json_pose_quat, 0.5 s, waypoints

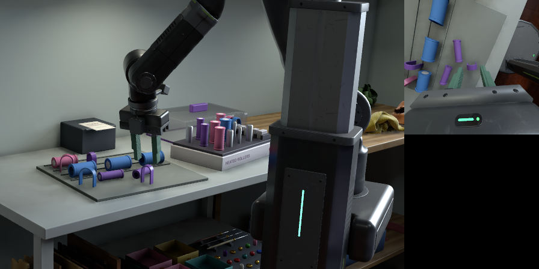R -12 437 77, 21 0 -98, -3 -100 0, 41. Base. Camera -1404 -274 514, 90 37 -23, 39 -92 6
{"arm": {"position": [-0.012, 0.437, 0.077], "rotation": [0.000, 0.994, -0.013, 0.105], "gripper": 0.041}, "base": [0.000, 0.000, 0.000]}

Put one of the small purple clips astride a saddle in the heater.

{"arm": {"position": [-0.011, 0.437, 0.037]}}
